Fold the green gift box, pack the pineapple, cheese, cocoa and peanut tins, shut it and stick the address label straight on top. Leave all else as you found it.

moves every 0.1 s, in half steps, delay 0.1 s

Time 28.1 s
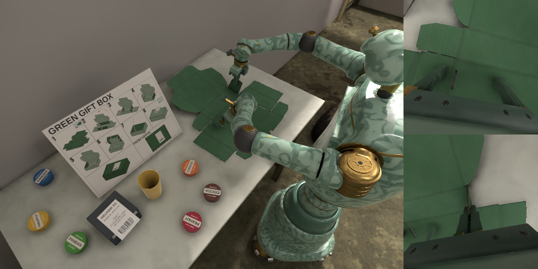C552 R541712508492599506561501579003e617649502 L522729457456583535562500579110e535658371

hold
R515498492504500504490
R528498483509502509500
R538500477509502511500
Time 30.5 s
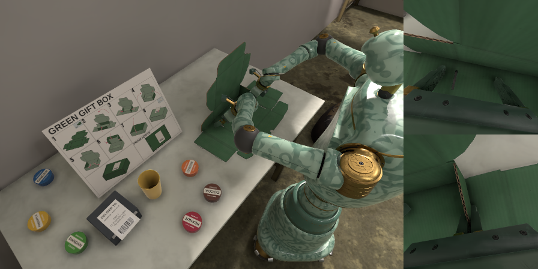C552 R561727493470593523561500579003e639658511 L523729457455583535562500579109e535657371

R502512502 L566458458477554513500
L573470453477554513500
L577480451477554513500
L581482450477554513500e499446494
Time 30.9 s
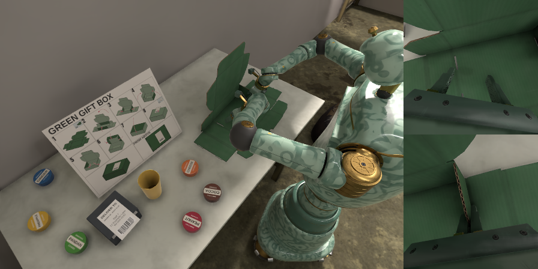C552 R559728494470593523561500579003e639658511 L537720447463585538588519543070e531645365

L583482450479552512500e506446503
L583484450479552512500
R504512502498502498500 L581486452477554513500
R504508502492502501500 L575494455477554513500
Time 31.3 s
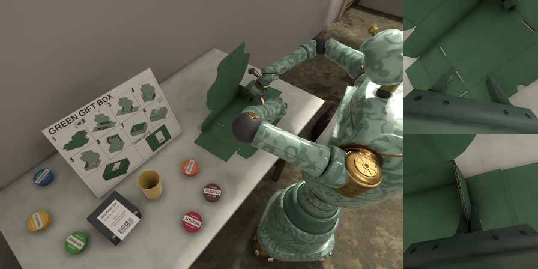C552 R559728494470593523561500579003e639657511 L555716436470587538595532503070e531634365

R504504504487500506500 L564506460477554511500
R504500504483500510500 L547532472479554510500
R504498504483502510500 L526550485481550512500
R502494502485502510500 L496538504487530508500
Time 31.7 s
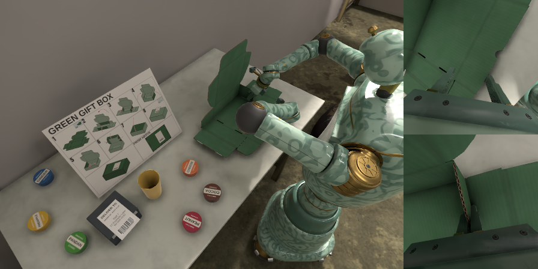C552 R560728494466593516561509579003e644658512 L568718428477591535584537460070e534628369

R502494502487500512500 L474512519
R500500500496500504500 L476496517
R500506498507500495500 L487492510
R498510496513500490500 L491492505e504488502
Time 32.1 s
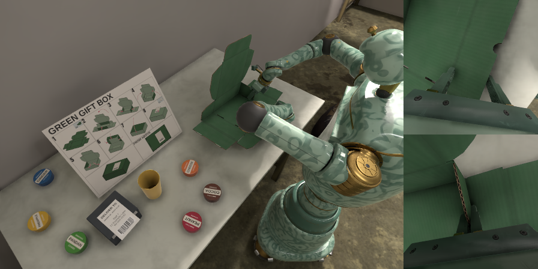C552 R560727495462592509561518577003e648659513 L565723431478592533577537447070e535630371

R498512496515500488500 L491492507e502492500
R500516496515498488500 L489492511e500498498
R500518496513498488500 L484490514e500494496
R502518496 L474478521
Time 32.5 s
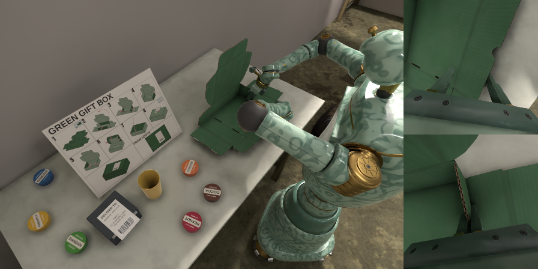C552 R559728494468593519563505578003e642659511 L564721432478592532577536447071e535628370

R504518496503496494500 L465464530
L458464537
L452472538
L454484536
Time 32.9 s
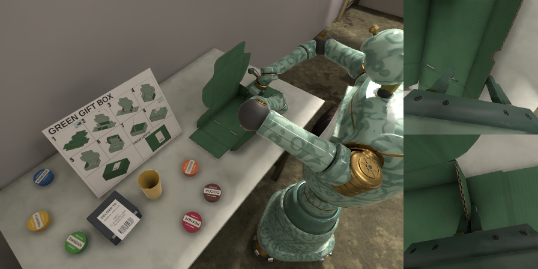C552 R559728494471593524563500578003e638658510 L559716435479592532577536447071e535624369

L456496535
L459508531
L463514528
L476512517
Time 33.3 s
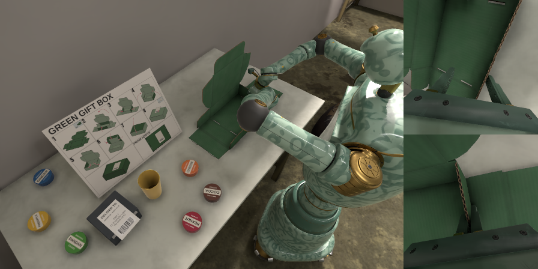C552 R559728494471593524563499578003e638658510 L549714443479592532577536447071e535626369

L489506507
hold
hold
L468514520500506502500
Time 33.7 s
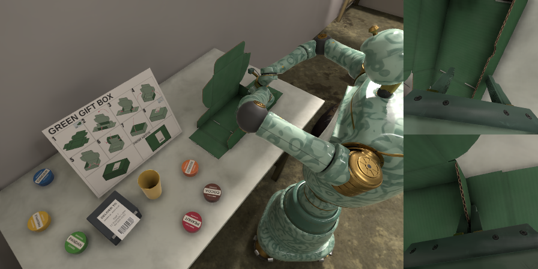C552 R559728494471593524563499578003e638658510 L546716445479592533577536447071e535628369

L444524535500512502500
L449528530
L468526520
L480530514
